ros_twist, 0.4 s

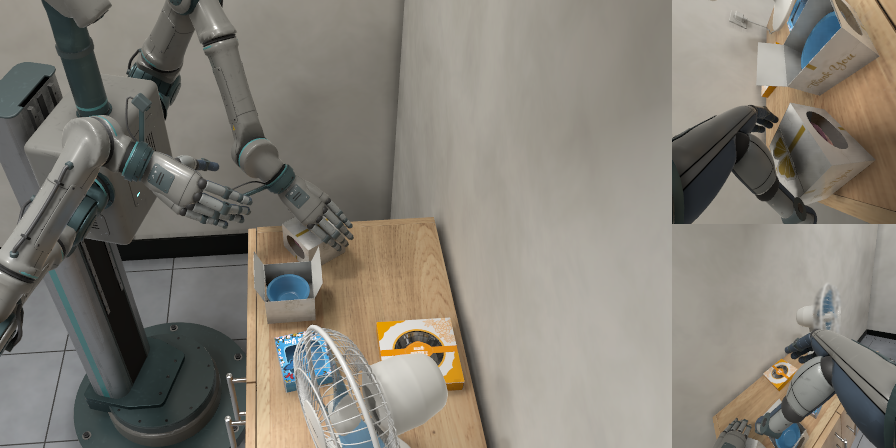R 400 -193 368, 55 60 -58, 74 -67 2, 93, tips 15 -10 122, 21 103 119, 4 105 123, -13 105 119, -28 101 98. L 495 26 64, 31 38 -87, -77 63 0, 93, tips 15 23 116, 21 -116 111, 4 -118 115, -13 -119 111, -28 -113 89. Camera 785 -1016 1198, -17 67 -72, 97 23 -1

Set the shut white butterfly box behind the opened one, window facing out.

right_twist: {linear: {x: 0.000, y: 0.000, z: 0.000}, angular: {x: 0.00, y: 0.00, z: 0.00}}
right_gripper: {position: 0.093}
right_thumb: {thumb_x: 0.000, thumb_y: 0.000, thumb_z: 0.000}
right_index: {index_x: 0.000, index_y: 0.000, index_z: 0.000}
right_middle: {middle_x: 0.000, middle_y: 0.000, middle_z: 0.000}
right_ring: {ring_x: 0.000, ring_y: 0.000, ring_z: 0.000}
right_little: {little_x: 0.000, little_y: 0.000, little_z: 0.000}
left_twist: {linear: {x: 0.001, y: 0.000, z: -0.009}, angular: {x: 0.00, y: 0.00, z: 0.00}}
left_gripper: {position: 0.093}
left_thumb: {thumb_x: 0.001, thumb_y: -0.009, thumb_z: 0.004}
left_index: {index_x: 0.000, index_y: 0.014, index_z: 0.009}
left_middle: {middle_x: 0.000, middle_y: 0.014, middle_z: 0.009}
left_ring: {ring_x: 0.000, ring_y: 0.015, ring_z: 0.010}
left_little: {little_x: 0.000, little_y: 0.014, little_z: 0.012}
